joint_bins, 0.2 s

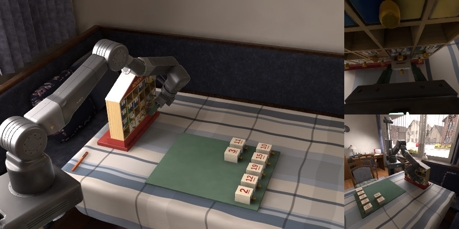R joints -3 77 32 34 83 -115, 740 105 82, -19 55 -81, 94 34 1, 53. Torso joints 499. Base. Camera -463 -1225 1134, 60 61 -52, 69 -72 -5

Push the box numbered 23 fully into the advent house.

131 130 123 127 132 127 122 128 128 128 128
